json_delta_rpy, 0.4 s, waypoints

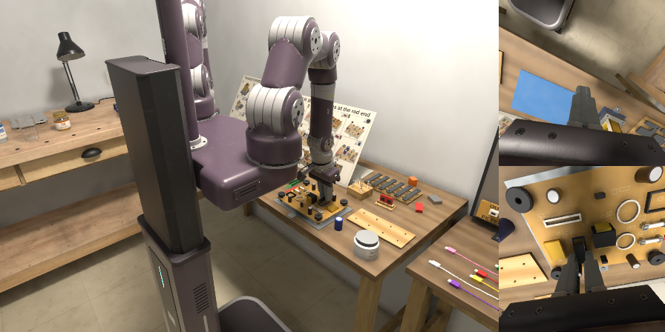R 377 -89 48, 20 0 -98, 1 100 0, 14. L 237 426 156, 0 0 -100, -30 95 0, 0. Base. Camera -385 -696 678, 52 71 -47, 79 -61 -5

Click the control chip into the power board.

{"right": {"position": {"x": 0.1, "y": 0.4, "z": -9.9}, "grip": 0.00}, "left": {"position": {"x": -0.3, "y": -0.3, "z": 0.1}}, "base": {"forward": -0.1, "left": 0.0, "turn_left": 0.0}}
